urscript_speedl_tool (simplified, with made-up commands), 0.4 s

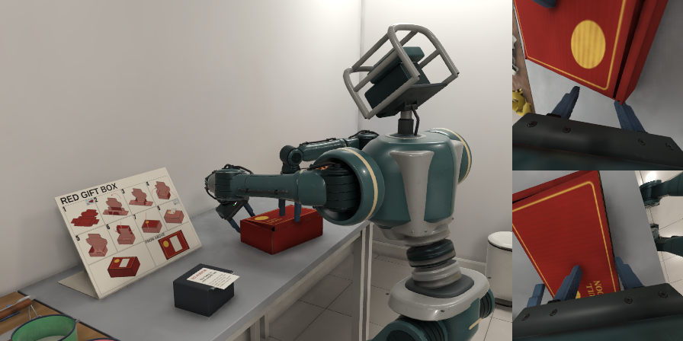R 102 508 1467, -3 100 3, 65 5 -76, 60. L -51 554 1535, 44 83 35, -65 56 -51, 64. Base. Camera 1390, -1 23 97, 100 2 0

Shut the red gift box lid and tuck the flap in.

right: speedl(in_tool([0.001, 0.002, 0.009, -0.09, 0.00, 0.00]), a=5)
right: rq_move(116)
left: speedl(in_tool([0.000, 0.000, 0.000, 0.00, 0.00, 0.00]), a=5)
left: rq_move(106)
set_base([0.000, 0.000, 0.000])
